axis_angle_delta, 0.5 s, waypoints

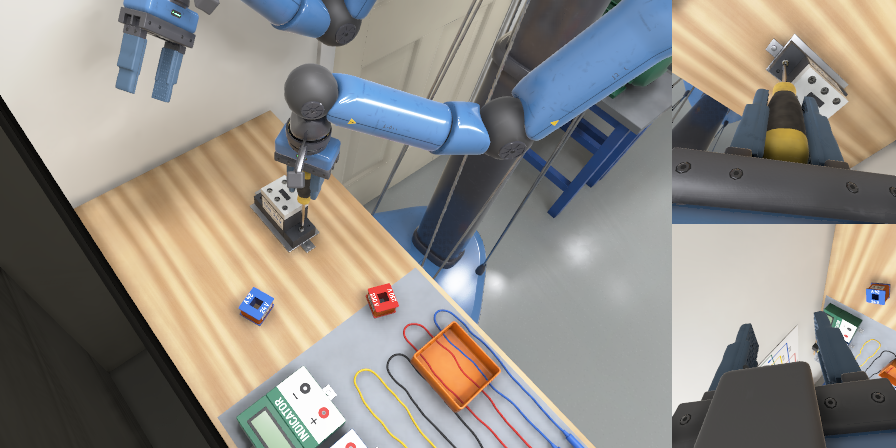R 609 -274 379, 66 35 -66, -70 -2 -71, 56. L 452 -99 184, 0 0 -100, 41 -91 0, 30. Base. Camera 835 269 911, -43 -32 -85, -71 70 9

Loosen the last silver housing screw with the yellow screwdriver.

right position: 0.1 0.0 -0.1; rotation: -0.63 0.20 -0.75 0.3
left position: 0.0 0.0 -0.5; rotation: 0.00 -0.02 1.00 29.7; gripper: 0.0
base: 0.0 0.1 0.0
